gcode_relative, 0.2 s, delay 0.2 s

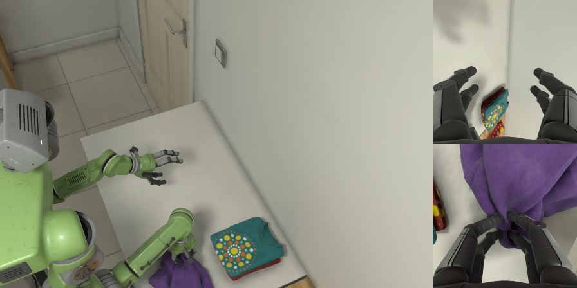R 405 -99 45, 1 0 -100, -100 0 -1, 0, tips 18 -7 148, 18 9 148, -18 7 148, -18 -9 148. L 467 169 210, 82 0 -58, 58 0 82, 100, tips 18 58 147, 18 -58 147, -18 -58 147, -18 58 147. Base. Camera 142 -772 1658, 29 53 -79, 90 -43 5

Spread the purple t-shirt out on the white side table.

T1 G91 G1 X0.3 Y1.4 Z19.0 A-0.1 B-2.0 C0.0 S0.0
T2 G91 G1 X0.0 Y0.0 Z0.0 A0.0 B0.0 C0.0 S100.5
